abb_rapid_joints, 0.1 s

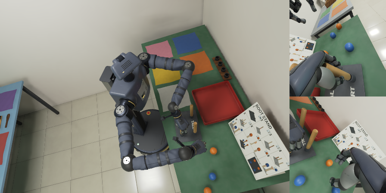R joints 101 64 -96 92 113 -61 -31, 562 -296 253, 0 0 -100, 58 81 0, 45, tips 15 17 124, 24 77 125, 6 77 125, -10 40 66, -21 39 60. L joints 88 4 -104 105 -133 62 -105, 426 -150 112, 0 -1 -100, -76 65 0, 16, tips 16 -30 124, 24 -61 125, 6 -62 125, -10 -43 56, -22 -42 51. Torso joints 698. Base. Camera 599 -632 1489, -33 43 -84, 93 31 -21
T_ROB_R: MoveAbsJ [100.9,64.3,-96.1,91.7,113.0,-60.9,-31.2], vmax, fine, tool0;
T_ROB_R: g_MoveTo 45.0;
T_ROB_R: Set_thumb [14.7,17.0,124.1];
T_ROB_R: Set_index [23.8,77.0,125.4];
T_ROB_R: Set_middle [6.3,77.0,125.2];
T_ROB_R: Set_ring [-9.6,40.3,66.1];
T_ROB_R: Set_little [-21.3,39.0,59.8];
T_ROB_L: MoveAbsJ [87.6,4.2,-104.1,105.2,-132.9,62.1,-105.4], vmax, fine, tool0;
T_ROB_L: g_MoveTo 15.8;
T_ROB_L: Set_thumb [16.0,-30.4,124.1];
T_ROB_L: Set_index [24.1,-60.8,125.0];
T_ROB_L: Set_middle [5.9,-61.5,125.1];
T_ROB_L: Set_ring [-10.0,-43.2,55.6];
T_ROB_L: Set_little [-21.7,-41.7,50.8];
Set_torso [698.0];
Set_base [0.0,0.0,0.0];

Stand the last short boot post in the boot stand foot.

T_ROB_R: g_MoveTo 44.6;
T_ROB_R: Set_index [23.7,77.0,125.4];
T_ROB_R: Set_middle [6.3,76.8,125.2];
T_ROB_R: Set_ring [-9.7,39.7,66.4];
T_ROB_R: Set_little [-21.3,39.4,59.1];
T_ROB_L: MoveAbsJ [87.2,4.1,-104.5,105.0,-133.4,61.8,-105.3], vmax, fine, tool0;
T_ROB_L: g_MoveTo 1.1;
T_ROB_L: Set_thumb [16.8,-47.2,119.1];
T_ROB_L: Set_index [22.8,-52.8,122.5];
T_ROB_L: Set_middle [6.3,-53.8,121.7];
T_ROB_L: Set_ring [-10.1,-43.5,55.4];
T_ROB_L: Set_little [-21.3,-41.7,50.7];
